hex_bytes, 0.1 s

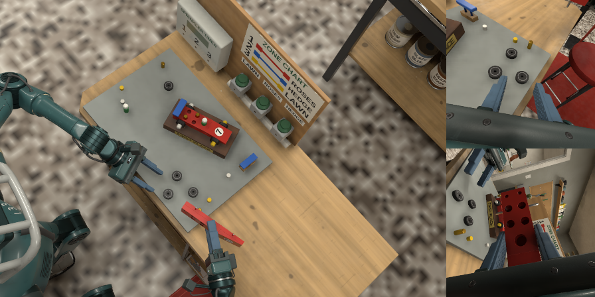R 122 1248 229, -20 0 98, 1 -100 0, 44. L -29 1348 378, 74 60 -32, -40 0 -91, 45. Base. Camera 1420, 12 94 33, 99 -12 0

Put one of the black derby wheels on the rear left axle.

800800800800800800B0E81480E85B800800800982800800800
